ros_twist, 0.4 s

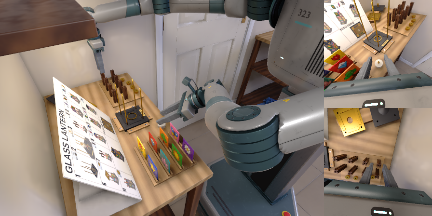R 607 -691 112, 0 0 -100, 7 -100 0, 36. L 457 -270 53, 56 -49 -67, -66 -75 0, 46. Base. Camera 719 265 630, -33 -67 -66, -90 45 -1

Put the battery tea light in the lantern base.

right_twist: {linear: {x: 0.000, y: 0.000, z: 0.000}, angular: {x: 0.00, y: 0.00, z: 0.00}}
right_gripper: {position: 0.036}
left_twist: {linear: {x: 0.001, y: 0.000, z: -0.052}, angular: {x: 0.00, y: 0.00, z: 0.00}}
left_gripper: {position: 0.046}
cmd_vel: {linear: {x: 0.000, y: 0.000}, angular: {z: 0.000}}
